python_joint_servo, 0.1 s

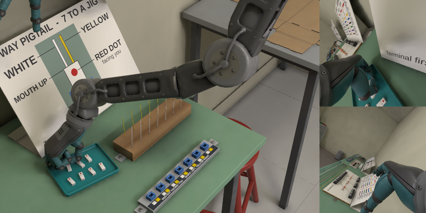R joints 8 7 -26 129 -8 -75 19, 517 -79 404, 40 7 -91, 90 16 41, 96, tips 15 -12 123, 21 106 124, 4 106 125, -13 107 122. L joints 27 4 -68 61 -5 -54 56, 482 -21 5, -5 14 -99, -98 20 8, 0, tips 17 -34 107, 19 -54 108, 6 -44 66, -10 -41 57. Torso joints 544. Base. Camera 830 818 941, -47 -61 -64, -79 62 -1
right.servo_j([0.148, 0.129, -0.453, 2.259, -0.142, -1.313, 0.327])
right.gripper.move(0.096)
right.move_thumb(0.015, -0.012, 0.123)
right.move_index(0.021, 0.106, 0.124)
right.move_middle(0.004, 0.106, 0.125)
right.move_ring(-0.013, 0.107, 0.122)
left.servo_j([0.464, 0.071, -1.179, 1.063, -0.096, -0.949, 0.986])
left.gripper.move(0.000)
left.move_thumb(0.017, -0.034, 0.107)
left.move_index(0.019, -0.054, 0.108)
left.move_middle(0.006, -0.044, 0.066)
left.move_ring(-0.010, -0.041, 0.057)
torso.move(0.544)
base.move(0.000, 0.000, 0.000)

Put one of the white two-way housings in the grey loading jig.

left.servo_j([0.461, 0.085, -1.173, 1.094, -0.089, -0.954, 0.982])
left.move_thumb(0.018, -0.041, 0.103)
left.move_index(0.020, -0.048, 0.105)
left.move_middle(0.006, -0.045, 0.064)
left.move_ring(-0.010, -0.042, 0.056)
